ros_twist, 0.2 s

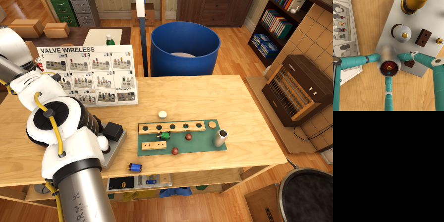R 772 -115 118, -2 3 -100, -57 82 4, 40, tips 0 -25 197, 22 14 198, -24 15 199. Base. Camera 186 -302 674, 50 -33 -80, -50 -87 4

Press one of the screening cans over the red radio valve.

twist: {linear: {x: 0.002, y: 0.000, z: 0.012}, angular: {x: 0.00, y: 0.00, z: 0.00}}
gripper: {position: 0.025}
thumb: {thumb_x: 0.000, thumb_y: 0.000, thumb_z: 0.000}
index: {index_x: 0.000, index_y: 0.000, index_z: 0.000}
middle: {middle_x: 0.000, middle_y: 0.000, middle_z: 0.000}
cmd_vel: {linear: {x: 0.000, y: 0.000}, angular: {z: 0.00}}
